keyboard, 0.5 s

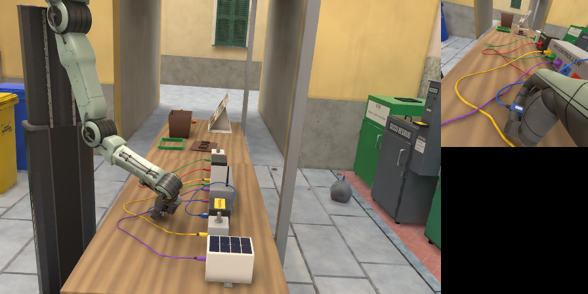R -200 685 1259, -38 91 15, 34 -2 94, 4, tips 24 40 128, 24 70 131, 8 54 76, -14 52 67. Base. Camera 697, 2 29 96, 100 -7 0

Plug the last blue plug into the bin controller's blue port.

> d12 f14 s1 q1 x4 thumb -1 -3 1 index -1 4 2 middle 0 0 -1
